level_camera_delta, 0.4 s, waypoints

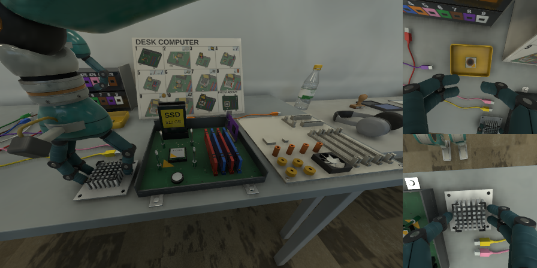R -191 208 186, 0 100 1, -99 0 -13, 63, tips 0 -40 146, 12 39 147, -12 40 147. L -337 109 409, -3 100 9, 98 1 20, 33, tips 0 26 130, 12 -24 131, -12 -25 131. Base. Head -8 33. Camera 235, 0 54 84, 100 0 0

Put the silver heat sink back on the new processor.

R500502500500499501484t500505500i500490500m500490500 L500500500498500500499t500500500i500500500m500500500 B500500500 E502498
